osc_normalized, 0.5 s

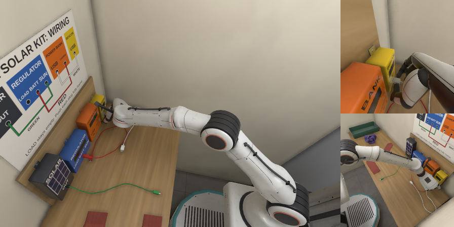R 852 -356 75, 53 -1 -84, -5 -100 -2, 11, tips 23 43 154, 25 88 157, 9 63 91, -14 61 81, -31 59 73. Camera 530 238 892, -2 -66 -75, -97 -15 16

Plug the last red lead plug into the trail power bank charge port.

[-0.020, -0.001, 0.041, 0.000, 0.000, 0.000, 0.85, 0.004, 0.015, 0.000, 0.000, 0.000, 0.000, 0.000, -0.007, 0.057, 0.001, -0.025, 0.054, 0.007, -0.019, 0.058]
